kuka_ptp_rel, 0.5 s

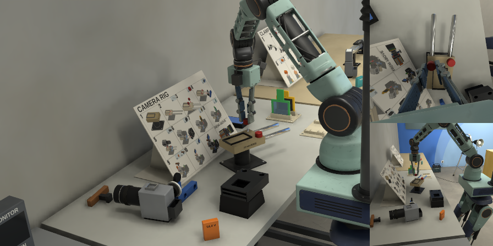R joints 5 35 -36 98 24 55 -132, 465 -263 155, 0 0 -100, -99 13 0, 23. Torso joints 416. Base. Camera -401 1293 870, 55 -75 -38, -83 -55 -10

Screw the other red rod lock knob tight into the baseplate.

PTP_REL {A1 0.10, A2 0.35, A3 0.29, A4 0.24, A5 0.21, A6 -0.61, A7 -0.07}
GRIP(0.2)
